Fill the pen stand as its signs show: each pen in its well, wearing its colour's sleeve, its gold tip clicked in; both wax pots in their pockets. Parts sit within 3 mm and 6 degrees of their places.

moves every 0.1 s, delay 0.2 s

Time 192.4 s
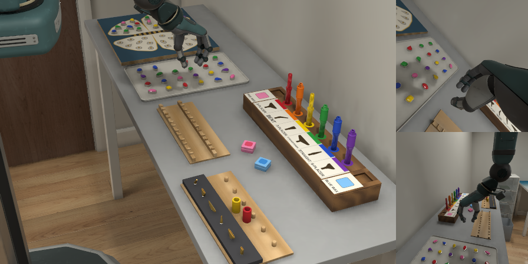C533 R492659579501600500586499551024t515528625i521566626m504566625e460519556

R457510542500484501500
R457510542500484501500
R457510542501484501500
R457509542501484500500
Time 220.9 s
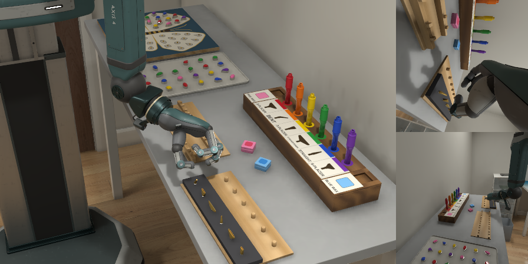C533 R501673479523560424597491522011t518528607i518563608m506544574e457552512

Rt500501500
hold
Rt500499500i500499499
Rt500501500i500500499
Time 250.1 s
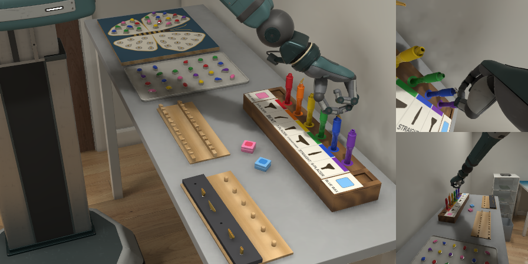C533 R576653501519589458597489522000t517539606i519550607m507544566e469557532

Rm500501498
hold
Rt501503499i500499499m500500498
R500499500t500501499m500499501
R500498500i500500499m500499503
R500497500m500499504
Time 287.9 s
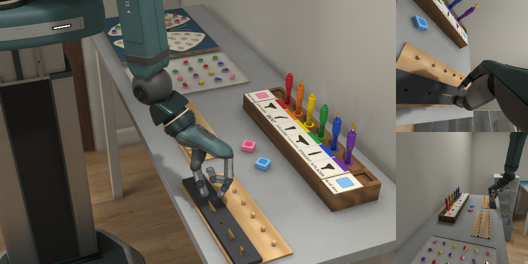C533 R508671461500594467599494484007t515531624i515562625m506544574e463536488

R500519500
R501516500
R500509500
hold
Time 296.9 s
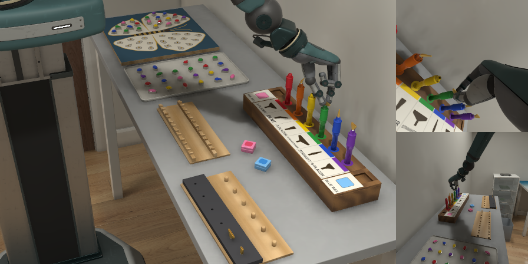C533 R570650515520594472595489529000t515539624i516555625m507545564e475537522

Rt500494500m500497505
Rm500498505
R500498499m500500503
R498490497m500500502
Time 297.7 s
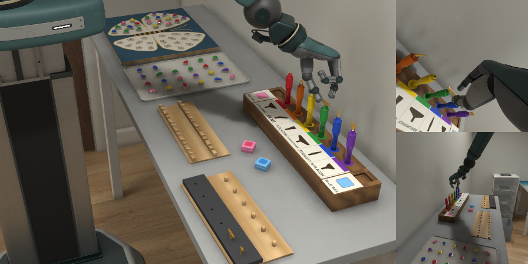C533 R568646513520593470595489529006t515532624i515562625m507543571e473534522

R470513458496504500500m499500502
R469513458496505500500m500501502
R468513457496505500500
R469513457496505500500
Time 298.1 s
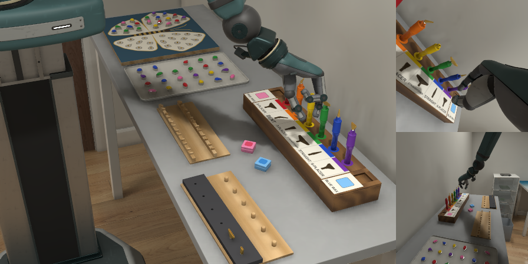C533 R556650497518592465597490524006t515532624i515562625m506543573e471531515

R469513457496505501500
R469514458496505501500
R469514457496506501500
R469515457496506500500
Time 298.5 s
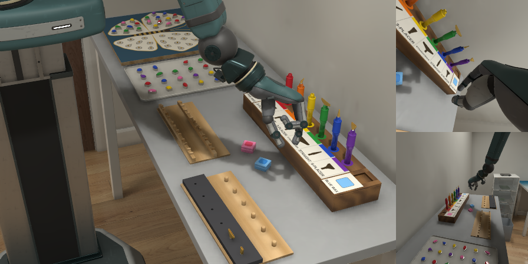C533 R542656477515589458598491516006t515532624i515562625m507543574e468532504

R469515457496506500500
R469516458496506501500
R470516458496506501500
R470517459496506501500
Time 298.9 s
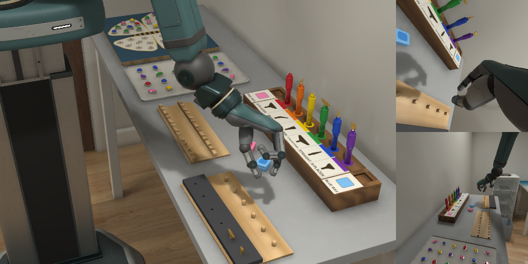C533 R531662462511587452599492509006t515532624i515562625m507543574e467534496

R471517461496505502500
R477514468497504501500
R483511477498503501500
R490506487499502500500
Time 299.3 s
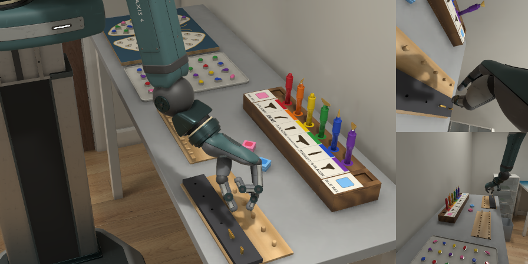C533 R519669444505584447600495501006t515532624i515562625m507543574e464541484

R496502495499501500500
R499500499
hold
R499501500
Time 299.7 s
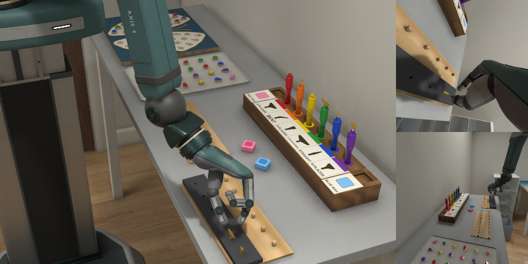C533 R517671441504584445600495499006t515532624i515562625m507543574e463543482

R500508500
R500516500
R500519500
R500516499
R500509500
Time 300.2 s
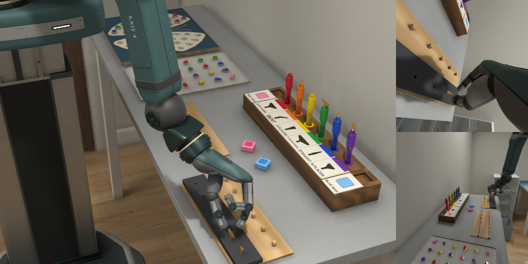C533 R516674441504584445600495499006t515532624i515562625m507543574e464546481

hold
hold
hold
Rt500505500i500496500
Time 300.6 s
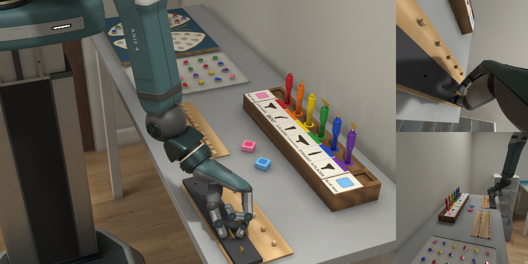C533 R516679441504584445600495499006t515532624i515562625m507543574e465550481

hold
Rt500505500i500496500
Rt500505500i500496500
Rt500505500i500496500
Rt500505500i500495500
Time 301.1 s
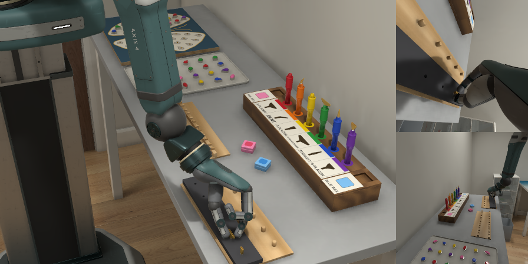C533 R516679441504584445600495499000t515536624i516558625m507544574e465550481

Rt500500499
Rt501505498i501496498
Rt501510496i501492496m500500497
Rt501513496i502490496
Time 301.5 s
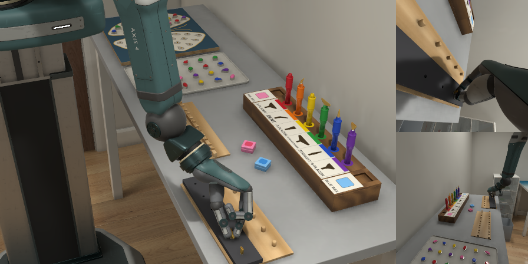C533 R516679441504584445600495499000t515539625i516555626m507544574e465550481

Ri502490496m500500497
Rm500500497
R500499500m500500497
R500496500m500500497
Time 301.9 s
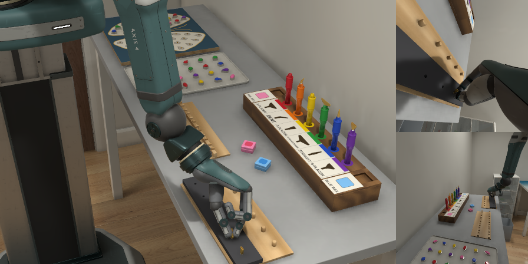C533 R516679441504584445600495499000t515541624i517554625m507544571e465550481

R500493500
R500490500m500500497
R500490500
Ri501489496m500500497
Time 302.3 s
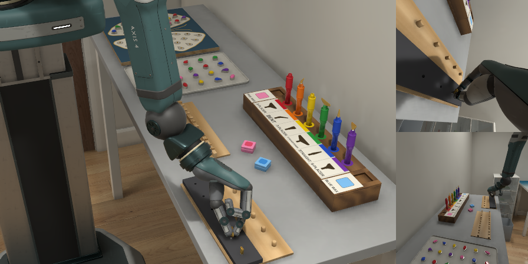C533 R516677441504584445600495499000t515542624i517555625m507544567e464547481

hold
hold
Ri502489496m500501498
R501494503500499500500
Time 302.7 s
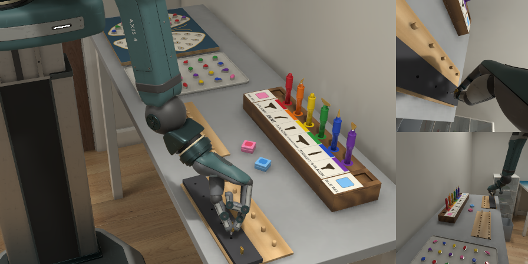C533 R516675441504584445600495499000t515542624i516555625m507544564e464546481

R502485507
R506479518500497500500
R512479534500493500500
R516481545500491500500
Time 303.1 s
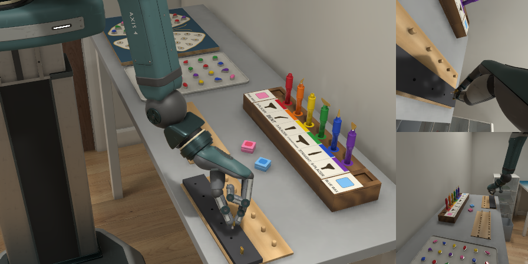C533 R518670444505584446600495501000t515542624i516555625m507545563e463541484

R517483549500491499500
R517484549501490499500
R517484550501490500500
R517483550501490500500
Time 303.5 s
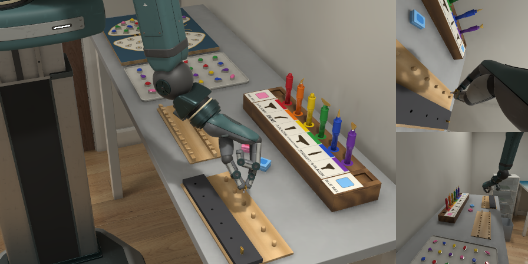C533 R523663461512584447599494513000t515542624i516555625m507545562e465535492

R518483550501490499500
R517484551501490499500
R517484551500490499500
R517485551500489499500
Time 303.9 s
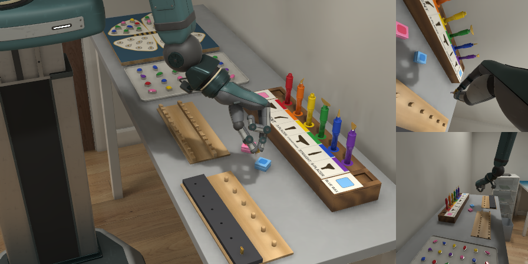C533 R530656481520584449596493527000t515542624i516555625m507545562e467529504

R518486551501490500500
R518487551501490500500
R518488552501490499500
R518490553501490499500
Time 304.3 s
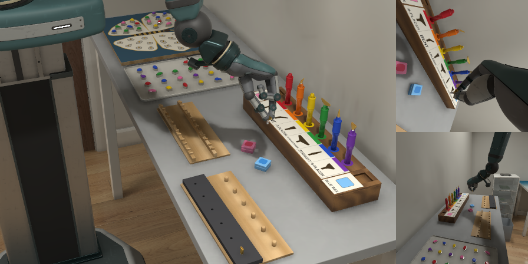C533 R538650502528584453591493541000t515542624i516555625m507545562e467524515

R518491553501490500500
R517493552501490500500
R517495552501490499500
R517497553501491499500
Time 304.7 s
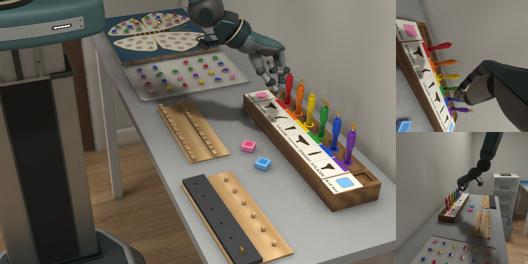C533 R546646526535584459583492555000t515542624i516555625m507545562e466522528

R517500553501491500500
R515501546501492500500
R512503536501494499500
R507502524501496499500
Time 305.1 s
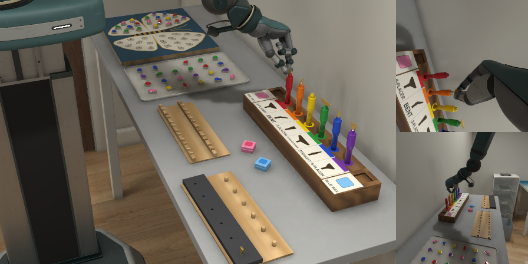C533 R553645546540584465576491565000t515542624i516555625m507545562e468525538

R503501512
hold
Rt502510497
hold
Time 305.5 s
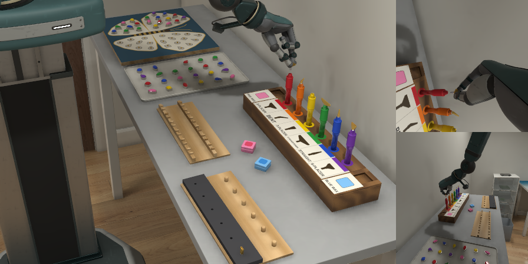C533 R555646553542584466574490567000t515542624i516555625m507545562e469527540

R499500500
R499501500499499499500
R499503499
R499505500
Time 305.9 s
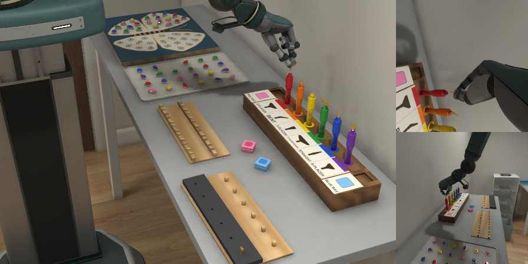C533 R555646553542584467573490567000t515542624i516555625m507545562e469527540

R500504500
R500503500
R500503500
R500504500
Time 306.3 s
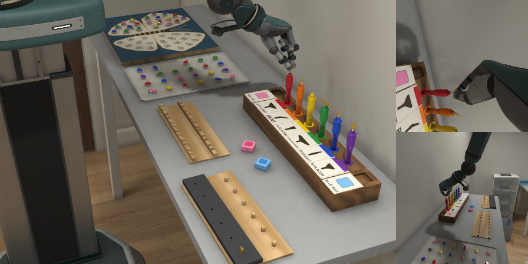C533 R555648553543584466573490568000t515542624i516555625m507545562e469528541

R500503500
hold
hold
R499502500
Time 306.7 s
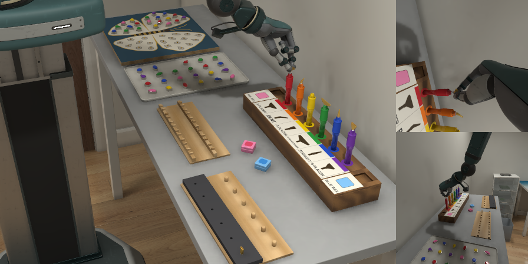C533 R555649553543584466573490568000t515542624i516555625m507545562e470529541

R499504500
R500505500
R500505499
R500505499
R500504500
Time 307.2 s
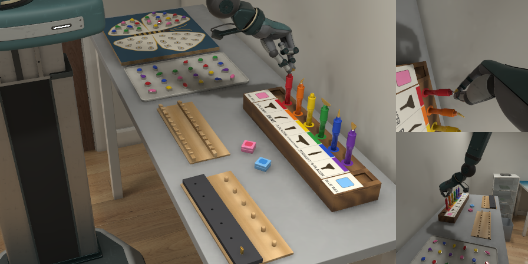C533 R555650553543584466573490568000t515542624i516555625m507545562e470530541

R500503500
hold
hold
hold
R500501500
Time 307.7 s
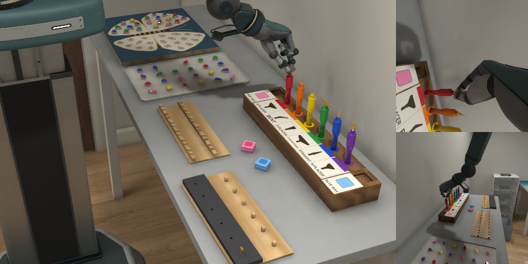C533 R555651553543584466573490568000t515542624i516555625m507545562e471531541

R500499500
R500498500
hold
hold
hold
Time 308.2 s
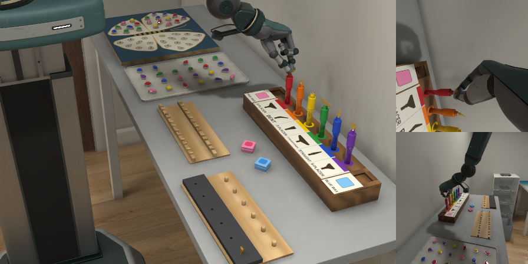C533 R555650553543584466573490568000t515542624i516555625m507545562e470530541

R500499499504504503500
R501499499508508507500t502509497i502491497
R502498499511511508500t502508497i501491497
R502498499511511507500
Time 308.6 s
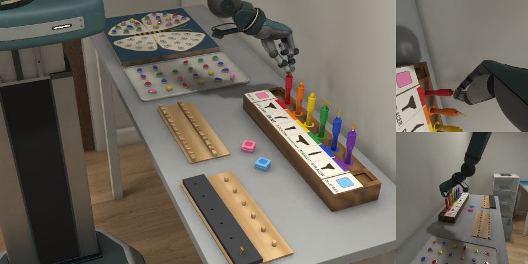C533 R555650553539586468576490565000t515541624i516555625m507545562e470530541

R502499498511512507500t501507497
R502499498511512506500i501492497
R501500498511512506500
R500499499510511505500
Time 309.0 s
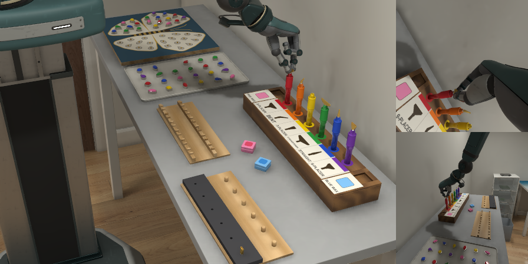C533 R555650552525594477586490550000t516541624i516554625m507545562e470529539

R500499499506507503500
hold
hold
hold
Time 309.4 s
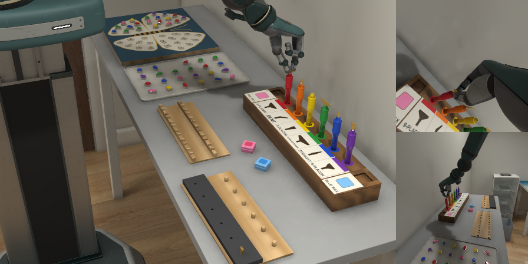C533 R555650552517597485592490537000t516541624i516554625m507545562e470529539

R500500500505506501500
R500500499509510503500
R500500499507508502500
hold
hold
